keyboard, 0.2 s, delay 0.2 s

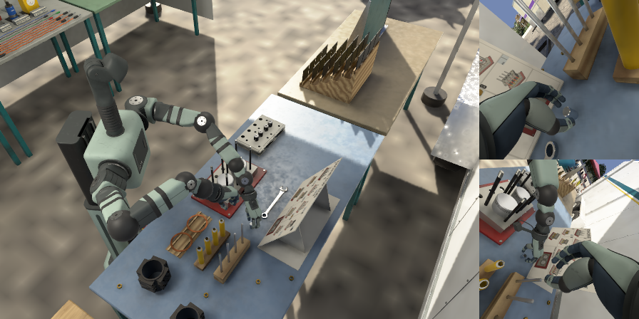R -54 1147 824, 10 99 -9, 73 -1 68, 22, tips 13 22 104, 20 57 105, 5 57 105, -8 34 55. L 32 1390 904, -4 100 -6, -47 3 88, 31, tips 12 -18 104, 20 -61 105, 6 -61 105, -8 -34 55. Base. Camera 1428, -1 74 68, 100 1 0

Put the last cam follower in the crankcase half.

R> x1 L> x2 thumb 0 -2 0 index 0 1 0 middle 0 2 0
